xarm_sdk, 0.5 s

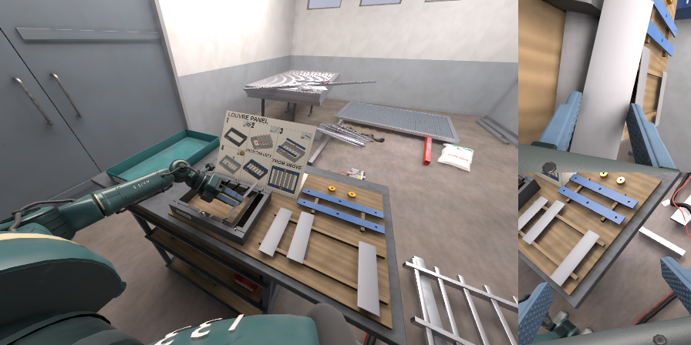R 348 -391 289, 53 48 -70, 64 -77 -5, 110. L 482 239 91, 20 -78 -59, -16 -62 77, 47. Base. Camera 112 28 539, 75 26 -61, 32 -95 0
right.set_servo_cartesian([348.3, -391.2, 288.5, -176.3, -45.3, 37.0])
right.set_gripper_position(850)
left.set_servo_cartesian([482.4, 239.4, 91.1, 127.5, -14.7, 3.6])
left.set_gripper_position(363)
base.move(0.0, 0.0, 0.0)

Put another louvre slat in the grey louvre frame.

right.set_servo_cartesian([348.0, -391.2, 288.6, -176.3, -45.3, 37.0])
left.set_servo_cartesian([477.8, 248.2, 76.9, 127.7, -13.3, 5.4])
left.set_gripper_position(286)
base.move(-0.1, 0.0, 0.0)
